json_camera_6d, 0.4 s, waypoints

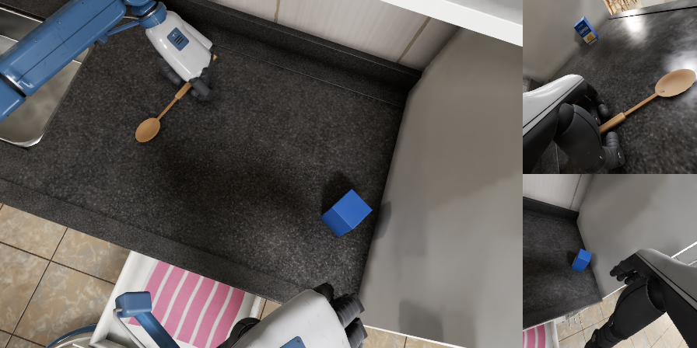R 24 204 516, -7 31 95, 90 -40 19, 136, tips 21 -15 175, 30 148 177, 6 149 178, -18 150 173, -40 147 146. L -186 -215 961, -6 31 95, -82 -56 13, 20, tips 24 -37 151, 25 -95 153, 9 -62 104, -14 -57 92, -30 -56 83. Camera 854, 7 -30 -95
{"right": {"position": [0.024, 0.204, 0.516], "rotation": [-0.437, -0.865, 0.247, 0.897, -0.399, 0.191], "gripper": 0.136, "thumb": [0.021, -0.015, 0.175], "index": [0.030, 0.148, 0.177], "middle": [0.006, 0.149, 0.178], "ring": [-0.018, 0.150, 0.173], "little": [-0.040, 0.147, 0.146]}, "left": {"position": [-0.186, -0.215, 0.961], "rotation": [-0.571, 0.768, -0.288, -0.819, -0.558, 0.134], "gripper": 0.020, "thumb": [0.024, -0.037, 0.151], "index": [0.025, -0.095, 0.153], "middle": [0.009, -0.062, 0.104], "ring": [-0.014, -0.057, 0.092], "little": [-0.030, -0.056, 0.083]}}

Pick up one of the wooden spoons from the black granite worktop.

{"right": {"position": [0.025, 0.202, 0.518], "rotation": [-0.437, -0.864, 0.249, 0.897, -0.398, 0.192], "gripper": 0.136, "thumb": [0.021, -0.015, 0.175], "index": [0.030, 0.148, 0.177], "middle": [0.006, 0.149, 0.178], "ring": [-0.018, 0.150, 0.173], "little": [-0.040, 0.147, 0.146]}, "left": {"position": [-0.188, -0.206, 0.984], "rotation": [-0.575, 0.763, -0.296, -0.816, -0.560, 0.141], "gripper": 0.003, "thumb": [0.025, -0.049, 0.151], "index": [0.026, -0.085, 0.153], "middle": [0.009, -0.062, 0.096], "ring": [-0.014, -0.057, 0.086], "little": [-0.029, -0.057, 0.078]}}
